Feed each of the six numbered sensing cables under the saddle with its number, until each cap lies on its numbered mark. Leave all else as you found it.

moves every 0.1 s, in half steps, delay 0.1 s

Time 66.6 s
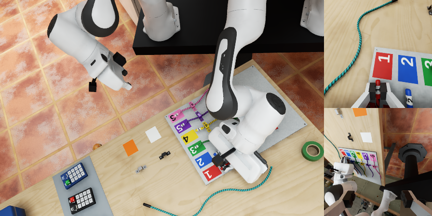C560 R427695383551584482468538587080e438597492 L498738315445574461442500581007e548658439

L483494495500508498500
L470494488500510498500
L462500485503514496500e502530480
L461504489502516498500
L471504491500512498511
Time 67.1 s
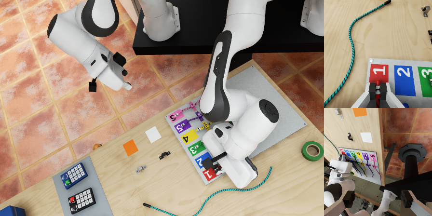C560 R427695383551584482468538587080e438597492 L490738312444577469451500587007e549663434

L483502493500506500500
hold
hold
hold
hold
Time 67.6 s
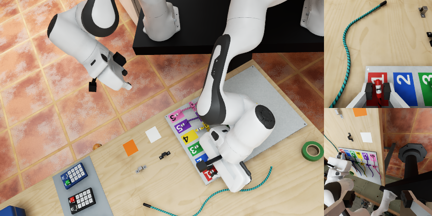C560 R427695383551584482468538587080e438597492 L488738311443577470453500588018e550665433

hold
hold
L502478502497500504504
L507456507495500507500
L516448525491496515500
L528462548491490519500e496432554
